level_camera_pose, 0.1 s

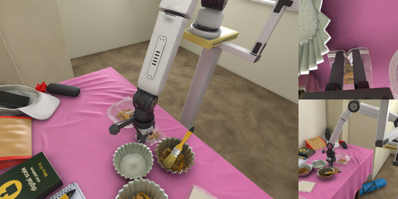R 21 510 375, 0 100 0, -54 0 84, 13. Camera 523, 6 65 76, 100 -10 0
R505627344500600500446500584013

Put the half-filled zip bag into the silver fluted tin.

R505628344500600500446500584010
